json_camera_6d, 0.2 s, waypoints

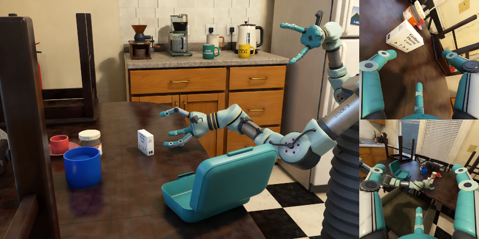R 437 -293 1257, -77 26 -58, -58 10 81, 142, tips 0 -82 147, 71 41 147, -71 41 147. L -43 40 1202, -96 20 18, -24 -93 -27, 105, tips 0 61 147, 52 -30 147, -52 -30 147. Camera 464, 0 -95 -30
{"right": {"position": [0.437, -0.293, 1.257], "rotation": [-0.269, -0.960, -0.077, -0.580, 0.097, 0.809], "gripper": 0.142, "thumb": [0.000, -0.082, 0.147], "index": [0.071, 0.041, 0.147], "middle": [-0.071, 0.041, 0.147]}, "left": {"position": [-0.043, 0.040, 1.202], "rotation": [-0.120, 0.302, -0.946, -0.241, -0.933, -0.268], "gripper": 0.105, "thumb": [0.000, 0.061, 0.147], "index": [0.052, -0.030, 0.147], "middle": [-0.052, -0.030, 0.147]}}

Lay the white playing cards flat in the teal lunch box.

{"right": {"position": [0.437, -0.293, 1.257], "rotation": [-0.269, -0.960, -0.078, -0.580, 0.096, 0.809], "gripper": 0.142, "thumb": [0.000, -0.082, 0.147], "index": [0.071, 0.041, 0.147], "middle": [-0.071, 0.041, 0.147]}, "left": {"position": [-0.068, 0.054, 1.201], "rotation": [-0.121, 0.302, -0.945, -0.240, -0.933, -0.268], "gripper": 0.106, "thumb": [0.000, 0.061, 0.147], "index": [0.052, -0.030, 0.147], "middle": [-0.052, -0.030, 0.147]}}
